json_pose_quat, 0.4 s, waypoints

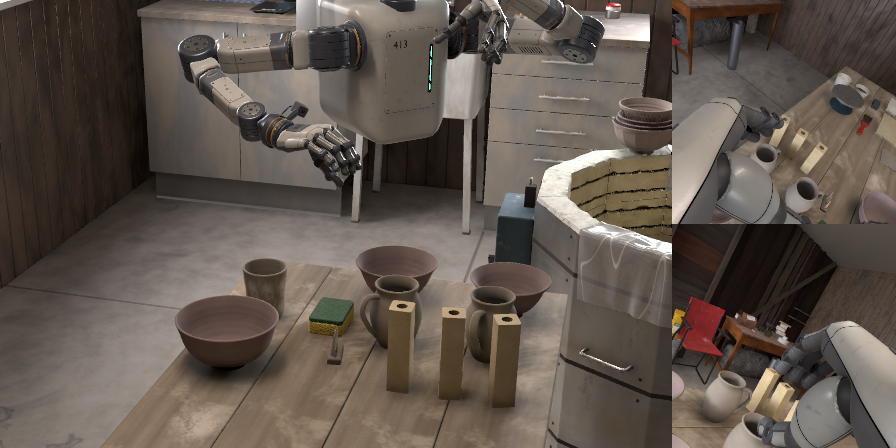R 349 -309 1109, 61 35 -71, 71 15 69, 44, tips 15 18 124, 21 76 126, 4 77 125, -12 77 122, -27 79 109. L 388 -86 1336, 12 -81 -58, -99 -16 2, 96, tips 15 12 123, 21 -106 124, 4 -106 125, -13 -107 122, -28 -104 102. Camera 1972 -1265 1750, -81 47 -37, 50 87 1
{"right": {"position": [0.349, -0.309, 1.109], "rotation": [0.154, 0.551, 0.742, 0.351], "gripper": 0.044, "thumb": [0.015, 0.018, 0.124], "index": [0.021, 0.076, 0.126], "middle": [0.004, 0.077, 0.125], "ring": [-0.012, 0.077, 0.122], "little": [-0.027, 0.079, 0.109]}, "left": {"position": [0.388, -0.086, 1.336], "rotation": [0.305, 0.678, -0.574, 0.344], "gripper": 0.096, "thumb": [0.015, 0.012, 0.123], "index": [0.021, -0.106, 0.124], "middle": [0.004, -0.106, 0.125], "ring": [-0.013, -0.107, 0.122], "little": [-0.028, -0.104, 0.102]}}

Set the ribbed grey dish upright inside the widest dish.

{"right": {"position": [0.312, -0.286, 1.032], "rotation": [0.160, 0.436, 0.833, 0.300]}}
